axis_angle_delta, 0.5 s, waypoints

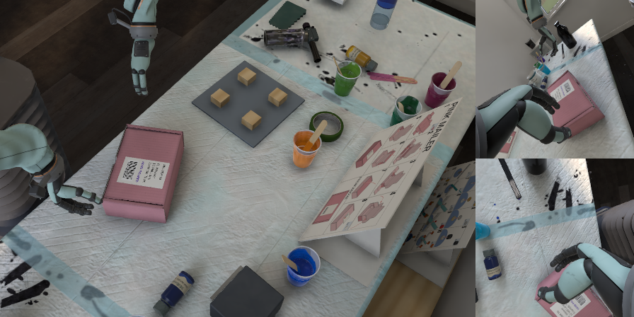R 510 -156 187, 81 22 -55, -53 -15 -84, 40, tips 12 13 104, 18 66 105, 3 66 105. L 448 186 192, 2 -5 -100, -41 91 -5, 36, tips 13 -15 104, 18 -63 105, 3 -64 105. Base. Camera 932 -523 1089, -17 54 -82, 93 36 5

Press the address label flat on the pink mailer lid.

right position: -0.2 0.0 0.1; thumb: 0.0 0.0 0.0; index: 0.0 0.0 0.0; middle: 0.0 0.0 0.0
left position: 0.0 0.0 0.0; gripper: 3.6
base: 0.0 0.0 0.0
